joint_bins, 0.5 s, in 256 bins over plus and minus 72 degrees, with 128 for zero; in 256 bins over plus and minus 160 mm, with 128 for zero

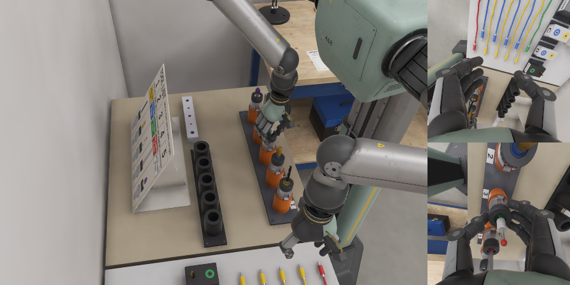R joints 104 1 -130 139 -53 -22 -148, 259 -68 1003, 6 1 -100, 99 8 6, 37, tips 0 -26 145, 23 24 146, 0 29 147, -23 22 146. L joints 126 71 -128 122 -81 8 -42, 416 385 1135, -1 0 -100, 100 0 -1, 56, tips 0 38 145, 23 -36 146, 0 -36 147, -23 -36 146. Torso joints 907. Base. Camera 760 699 1951, -24 -62 -74, -94 35 1

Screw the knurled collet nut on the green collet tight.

124 127 133 124 119 134 204 40 128 138 124 128 122 127 128 119 126 128 122 127 128 128 128 128 128 128 128 113 128 128 128 128 128 128 128 128 128 128 128 128 128 128 128 128
